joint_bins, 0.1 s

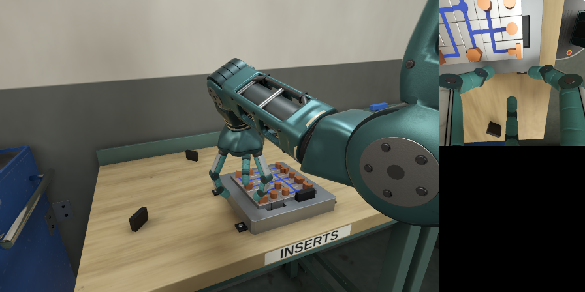R joints -17 5 101 -30 -78 -134, 452 57 86, 0 -1 -100, -86 51 0, 59, tips 0 -38 153, 32 19 152, -33 19 152. Torso joints 842. Base. Camera 11 224 366, 90 -24 -36, -28 -96 -5

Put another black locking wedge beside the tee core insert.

116 137 116 128 131 128 104 128 128 128 128 128 128 128 128 128 128 128 128 128
